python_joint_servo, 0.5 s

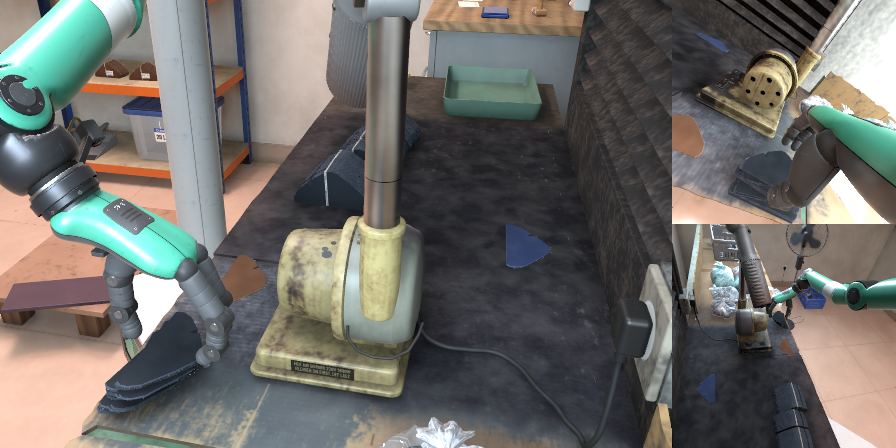R joints 38 48 30 39 -73 -88, 702 -326 815, 1 2 -100, 77 64 2, 77, tips 21 9 153, 30 106 155, 6 107 155. Camera 1247 -460 1236, -74 47 -48, 53 85 0
arm.servo_j([0.671, 0.833, 0.520, 0.685, -1.275, -1.543])
arm.gripper.move(0.077)
arm.move_thumb(0.021, 0.009, 0.153)
arm.move_index(0.030, 0.106, 0.155)
arm.move_middle(0.006, 0.107, 0.155)

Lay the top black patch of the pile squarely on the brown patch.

arm.servo_j([0.671, 0.880, 0.390, 0.704, -1.210, -1.600])
